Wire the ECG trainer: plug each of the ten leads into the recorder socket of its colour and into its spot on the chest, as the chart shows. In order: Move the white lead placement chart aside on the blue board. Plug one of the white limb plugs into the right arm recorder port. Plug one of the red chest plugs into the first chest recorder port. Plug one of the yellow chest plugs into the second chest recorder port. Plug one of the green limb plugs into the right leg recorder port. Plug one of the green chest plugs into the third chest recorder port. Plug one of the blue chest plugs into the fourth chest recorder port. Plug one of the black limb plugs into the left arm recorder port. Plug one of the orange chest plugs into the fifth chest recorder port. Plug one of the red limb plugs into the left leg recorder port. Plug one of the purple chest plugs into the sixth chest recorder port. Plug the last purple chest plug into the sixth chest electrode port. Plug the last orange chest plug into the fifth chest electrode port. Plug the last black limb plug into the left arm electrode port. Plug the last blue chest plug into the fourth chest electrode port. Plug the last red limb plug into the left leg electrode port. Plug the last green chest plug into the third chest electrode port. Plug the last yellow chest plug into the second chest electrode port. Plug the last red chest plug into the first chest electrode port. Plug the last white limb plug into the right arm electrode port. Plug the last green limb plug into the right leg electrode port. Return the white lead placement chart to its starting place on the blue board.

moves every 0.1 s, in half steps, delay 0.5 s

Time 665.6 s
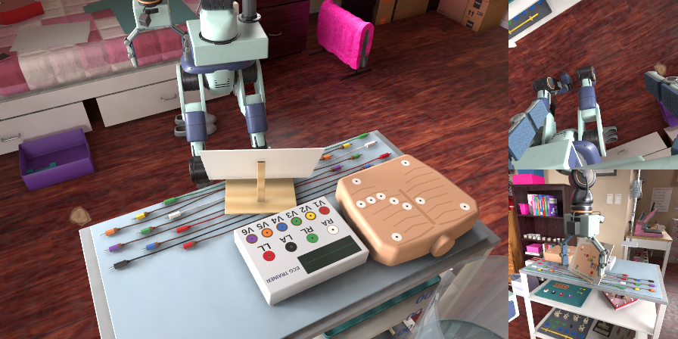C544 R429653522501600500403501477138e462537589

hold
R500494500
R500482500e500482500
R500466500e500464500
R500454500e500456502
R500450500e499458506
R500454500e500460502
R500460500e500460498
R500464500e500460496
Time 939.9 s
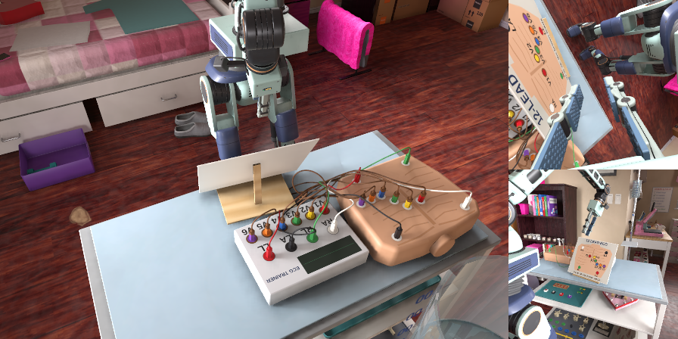C544 R503639450500587550476452584036e494546496

hold
hold
hold
hold
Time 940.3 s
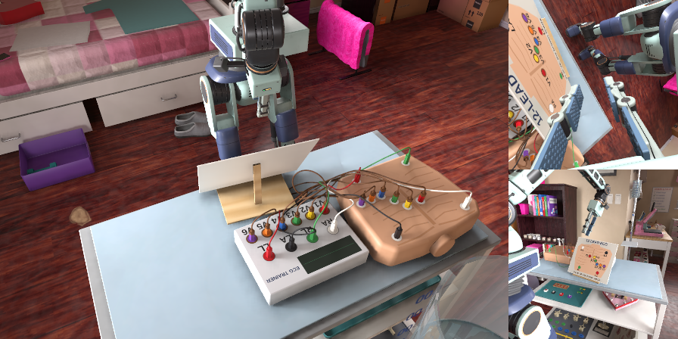C544 R503639450500586550476451584036e494546496

hold
hold
hold
hold
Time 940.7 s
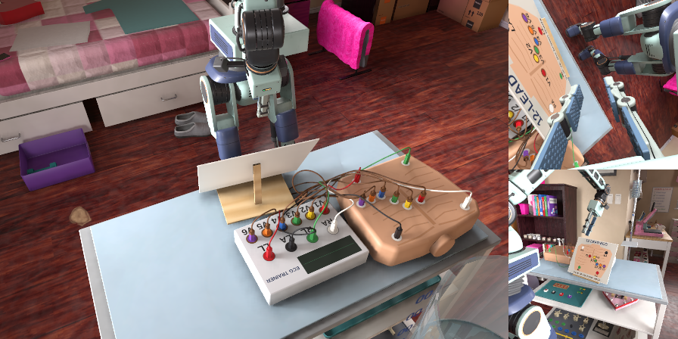C544 R503639450500586550476451584036e494546496

done
